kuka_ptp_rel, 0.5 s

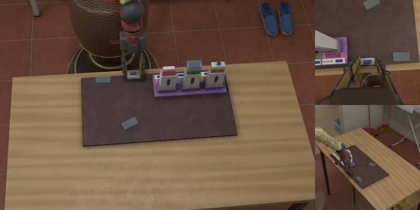R joints -5 -16 50 106 -8 24 20, 501 24 877, 26 -4 -96, -14 -99 0, 48. Torso joints 132. Camera 1551 -171 2442, -49 14 -86, 21 98 4

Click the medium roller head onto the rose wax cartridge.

PTP_REL {A1 -0.30, A2 -4.56, A3 -8.57, A4 -0.76, A5 2.52, A6 13.69, A7 -3.14}
GRIP(36.9)
